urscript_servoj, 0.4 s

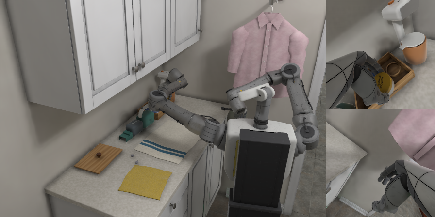R joints 123 22 -86 114 -105 99 -50, 451 81 121, 24 -6 -97, 94 -23 25, 54, tips 13 16 134, 25 86 135, 6 86 135, -11 86 131. L joints 74 80 -69 86 62 -83 91, 708 592 122, 8 -6 -100, -43 -90 2, 52, tips 13 -14 134, 25 -82 135, 7 -84 136, -11 -77 132. Torso joints 633. Base. Camera -1305 194 1061, 87 18 -45, 20 -98 -1
servoj([2.1390, 0.3778, -1.5051, 1.9885, -1.8278, 1.7195, -0.8766]) # right
rq_move(122) # right
set_thumb([0.013, 0.016, 0.134]) # right
set_index([0.025, 0.086, 0.135]) # right
set_middle([0.006, 0.086, 0.135]) # right
set_ring([-0.011, 0.086, 0.131]) # right
servoj([1.2867, 1.3934, -1.2013, 1.5075, 1.0782, -1.4545, 1.5963]) # left
rq_move(126) # left
set_thumb([0.013, -0.014, 0.134]) # left
set_index([0.025, -0.082, 0.135]) # left
set_middle([0.007, -0.084, 0.136]) # left
set_ring([-0.011, -0.077, 0.132]) # left
set_torso([0.633])
set_base([0.000, 0.000, 0.0000])

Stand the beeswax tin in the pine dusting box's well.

servoj([2.1411, 0.3791, -1.5024, 1.9889, -1.8244, 1.7206, -0.8778]) # right
rq_move(123) # right
set_ring([-0.011, 0.086, 0.132]) # right
servoj([1.3470, 1.1739, -1.2486, 0.9988, 1.0728, -1.2933, 1.3324]) # left
rq_move(162) # left
set_thumb([0.013, -0.034, 0.131]) # left
set_index([0.024, -0.071, 0.134]) # left
set_middle([0.007, -0.077, 0.134]) # left
set_torso([0.632])
